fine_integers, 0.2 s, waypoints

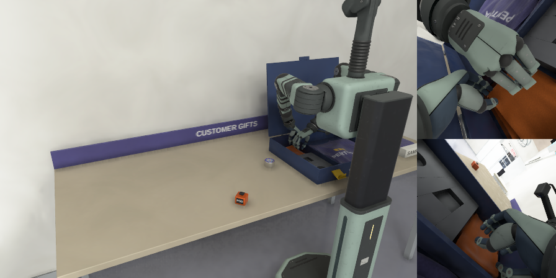R 409 -82 58, 1 21 -98, 4 98 21, 17, tips 13 25 104, 18 54 105, 3 54 105, -11 55 102. L 485 -91 56, 0 20 -98, 3 98 20, 17, tips 12 -24 104, 18 -54 106, 3 -54 105, -11 -55 102. Base. Camera -839 1064 813, 83 -39 -40, -42 -91 -1
40853,-8216,5784,697,31181,3289,1695,1270,2473,10418,1751,5413,10507,302,5442,10484,-1072,5467,10218,48487,-9088,5623,-431,-31210,-3145,1717,1241,-2450,10447,1756,-5435,10570,321,-5418,10519,-1074,-5462,10179,0,0,0

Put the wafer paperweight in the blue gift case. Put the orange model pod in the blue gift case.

40903,-8781,6764,699,31178,3288,1739,1263,2464,10411,1746,5453,10507,305,5434,10487,-1088,5447,10212,48514,-9896,6410,-433,-31212,-3147,1683,1260,-2400,10428,1756,-5395,10575,343,-5441,10527,-1025,-5409,10160,8,-7,-1
